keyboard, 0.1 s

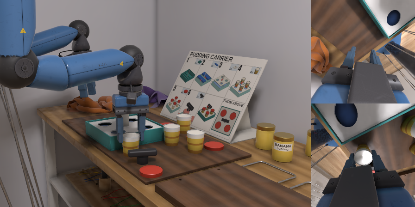R -70 328 992, 0 100 0, 96 0 29, 51. L -245 261 1295, 11 99 -4, -36 0 -93, 46. Base. Camera 393, 0 23 97, 100 0 0

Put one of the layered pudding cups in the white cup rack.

R> r11 x4
